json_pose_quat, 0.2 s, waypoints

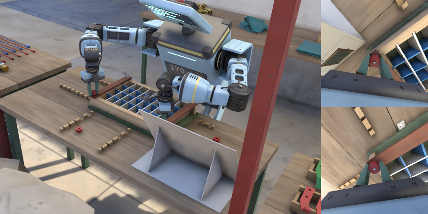R 484 -323 79, 0 0 -100, -93 37 0, 29. L 485 120 79, 0 0 -100, -79 -62 0, 29. Base. Camera 1617 846 960, -72 -47 -51, -58 82 5
{"right": {"position": [0.484, -0.323, 0.079], "rotation": [0.001, 0.560, -0.829, 0.001], "gripper": 0.029}, "left": {"position": [0.485, 0.120, 0.079], "rotation": [0.002, -0.899, 0.438, 0.000], "gripper": 0.029}, "base": [0.000, 0.000, 0.000]}

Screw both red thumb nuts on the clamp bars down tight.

{"right": {"position": [0.484, -0.324, 0.079], "gripper": 0.044}, "left": {"rotation": [0.005, -0.899, 0.437, 0.004], "gripper": 0.044}}
